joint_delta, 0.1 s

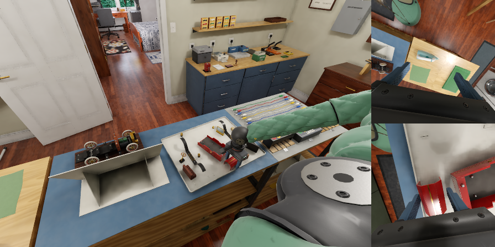R joints 60 90 -103 121 -115 54 -52, 426 -561 31, 0 0 -100, 100 1 0, 65. L joints 35 113 -16 113 116 -101 15, 469 649 656, 0 0 -100, 0 100 0, 110. Torso joints 882. Base. Head -34 41. Camera 126 -47 789, 62 -42 -66, -56 -83 0

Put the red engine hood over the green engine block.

R500499500500501501500474 L498499501499500500500500 B500500500
